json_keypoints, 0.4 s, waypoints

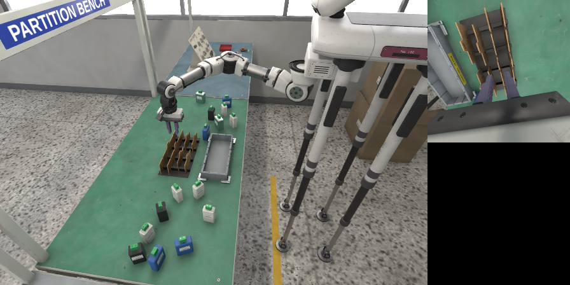R 788 252 157, 0 0 -100, 99 13 0, 24. Base. Camera 320 1067 852, 24 -73 -64, -96 -29 -2
{"arm": {"points": [787.6, 252.2, 277.2, 766.4, 249.1, 157.1, 810.0, 255.0, 157.3]}, "base": [0.0, 0.0, 0.000]}

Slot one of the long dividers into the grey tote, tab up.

{"arm": {"points": [787.6, 253.2, 193.5, 766.3, 250.1, 73.4, 809.9, 256.2, 73.6]}, "base": [-0.2, -0.1, 0.000]}
